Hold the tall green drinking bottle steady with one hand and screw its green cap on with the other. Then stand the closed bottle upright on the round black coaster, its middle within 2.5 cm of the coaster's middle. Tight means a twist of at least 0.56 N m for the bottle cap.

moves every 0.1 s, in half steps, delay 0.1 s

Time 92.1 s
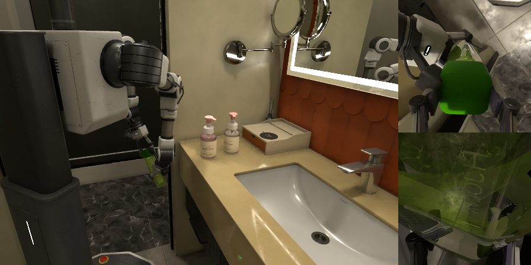C521 R446669535470581551572484568062e468547510 L435637539536591482422540548057e414509541

L499500496526566487500
L499500496516540491500
L499500496507520496500
hold
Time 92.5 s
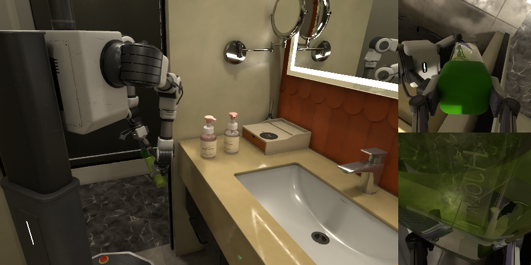C521 R446669535472581552573483566062e468547510 L435638539536591482441537572057e414509541

hold
L500498497503508497515
hold
hold
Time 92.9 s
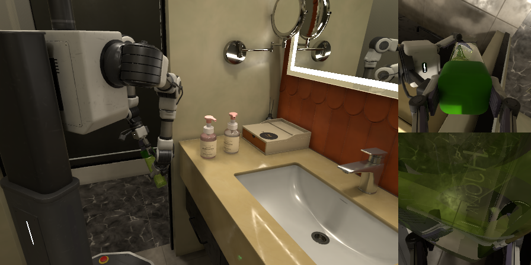C521 R446669535472581552573482566062e468547510 L435638539536591482441537572057e414509541

hold
hold
hold
hold
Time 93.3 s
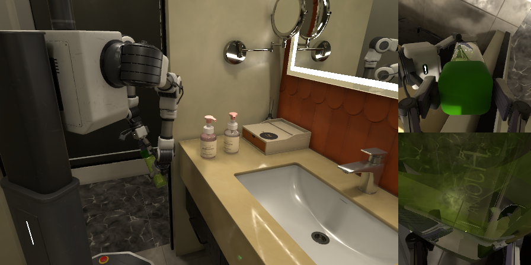C521 R445669535470581550571484569062e468547510 L435638539536591482444537574073e414510541

hold
L497496497
R499500499 L494486500500500500500
L487468504
